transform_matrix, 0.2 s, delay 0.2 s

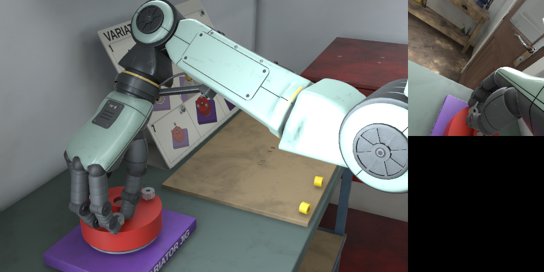R 612 24 893, 0 0 -100, 19 98 0, 14, tips 20 40 149, 32 73 150, 8 73 149, -14 50 70. Camera 238 451 1278, 44 -79 -43, -88 -48 0
matrix: -0.981 0.194 0.000 0.612 0.194 0.981 0.001 0.024 0.000 0.001 -1.000 0.893; gripper: 0.014; thumb: 0.020 0.040 0.149; index: 0.032 0.073 0.150; middle: 0.008 0.073 0.149; ring: -0.014 0.050 0.070

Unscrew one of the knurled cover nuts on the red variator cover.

matrix: -0.653 0.757 -0.004 0.610 0.757 0.653 0.003 0.025 0.005 -0.001 -1.000 0.892; gripper: 0.021; thumb: 0.020 0.037 0.148; index: 0.031 0.076 0.150; middle: 0.008 0.077 0.149
